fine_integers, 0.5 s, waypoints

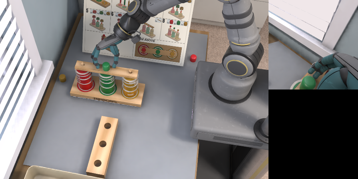R 494 21 935, -4 42 -90, 99 16 4, 42, tips 13 12 104, 21 66 106, 5 67 106. Base. Camera 296 720 1848, 8 -56 -83, -99 -16 2
49360,2060,93541,-18006,-21397,-4408,4199,1328,1206,10405,2051,6650,10556,522,6679,10576,0,0,0

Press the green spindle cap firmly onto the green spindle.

49301,2245,93506,-16824,-26410,-106,4319,1232,1113,10410,2049,6662,10553,519,6698,10570,7,-3,0
